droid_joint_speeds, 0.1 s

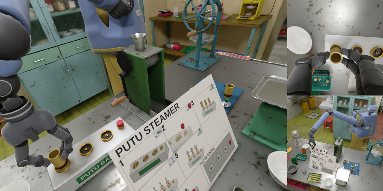R joints 32 122 -81 78 -51 34 9, 102 -1107 137, -1 -1 -100, 61 79 -1, 27, tips 0 -25 176, 15 25 177, -15 25 178. Torso joints 646. Base. Camera 470 -1295 529, -23 77 -59, 97 20 -11

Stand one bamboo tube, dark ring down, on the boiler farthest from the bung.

[0.00, 0.00, 0.00, 0.00, 0.00, 0.00, 0.00, 0.83, 0.000, -0.085, 0.025, 0.000, 0.065, 0.018, 0.000, 0.065, 0.018, 0.000, 0.000, 0.000, 0.00]
